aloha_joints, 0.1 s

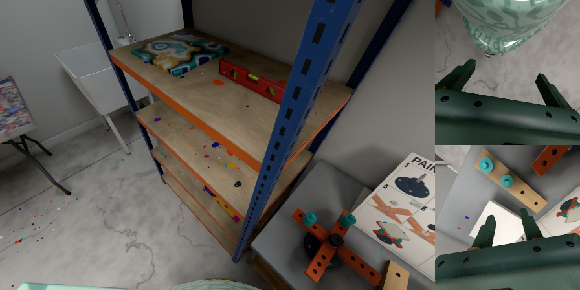R joints -42 23 52 130 96 -132 110, 113 -497 970, -1 -1 -100, 99 17 -1, 45. L joints 14 16 -130 29 -128 -9 -28, 43 250 544, -9 -24 -97, -95 32 1, 110. Torso joints 456. Base. Camera 109 4 1491, 66 3 -75, 5 -100 0
[0.246, 0.286, -2.271, 0.506, -2.241, -0.158, -0.496, 1.00, -0.732, 0.396, 0.901, 2.262, 1.670, -2.305, 1.918, 0.41, 0.456, 0.000, 0.000, 0.000]

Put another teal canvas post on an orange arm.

[0.245, 0.277, -2.293, 0.491, -2.238, -0.169, -0.472, 1.00, -0.658, 0.255, 0.901, 2.155, 1.472, -2.230, 1.670, 0.41, 0.457, 0.000, 0.000, 0.000]
